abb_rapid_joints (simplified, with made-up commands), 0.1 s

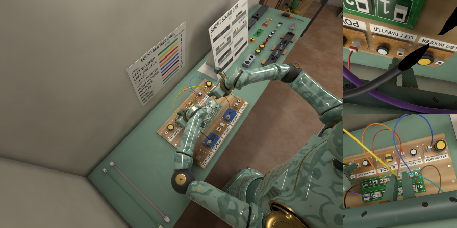R joints 103 25 -76 96 97 -106 93, 629 -73 171, 48 9 -87, 17 -99 -1, 11. L joints 92 25 -81 87 78 -99 103, 675 127 66, 52 9 -85, -17 99 0, 11. Torso joints 198. Base. Camera 357 392 869, 40 -28 -87, -66 -75 -6
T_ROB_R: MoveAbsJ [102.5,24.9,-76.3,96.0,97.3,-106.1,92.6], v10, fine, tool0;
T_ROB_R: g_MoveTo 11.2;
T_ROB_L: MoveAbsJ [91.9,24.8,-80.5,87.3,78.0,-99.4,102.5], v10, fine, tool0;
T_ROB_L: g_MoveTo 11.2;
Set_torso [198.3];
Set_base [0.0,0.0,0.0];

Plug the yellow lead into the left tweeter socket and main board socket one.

T_ROB_R: g_MoveTo 0.0;
T_ROB_L: MoveAbsJ [91.0,24.6,-80.8,86.8,76.8,-98.4,102.2], v50, fine, tool0;
T_ROB_L: g_MoveTo 0.0;
Set_base [-0.1,0.1,0.0];
